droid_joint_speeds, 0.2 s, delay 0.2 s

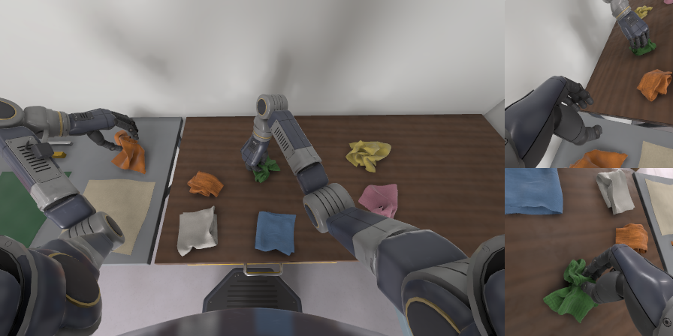R joints -11 46 -15 54 29 -104 -104, 509 -31 854, 20 -24 -95, -63 71 -31, 2, tips 15 41 123, 22 57 126, 4 58 125, -13 50 122, -28 52 109. L joints 45 43 -4 77 59 -109 -66, 495 372 1002, 15 -19 -97, -61 75 -25, 40, tips 15 -19 125, 21 -74 126, 4 -75 125, -12 -75 122, -28 -77 109. Torso joints 623. Base. Head 0 57. Camera 104 2 1471, 54 0 -84, 0 -100 0

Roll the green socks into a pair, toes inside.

[-0.08, -0.07, -0.22, 0.27, -0.34, -0.01, 0.23, 1.00, 0.000, 0.000, 0.000, 0.000, 0.000, 0.000, 0.000, 0.000, 0.000, 0.000, 0.000, 0.000, 0.000, 0.000, 0.000, 0.00, 0.00, 0.00, 0.00, 0.00, 0.00, 0.00, 0.59, 0.000, 0.000, 0.000, 0.000, 0.000, 0.000, 0.000, 0.000, 0.000, 0.000, 0.000, 0.000, 0.000, 0.000, 0.000, 0.000, 0.000, 0.000, 0.00, 0.00, 0.00]
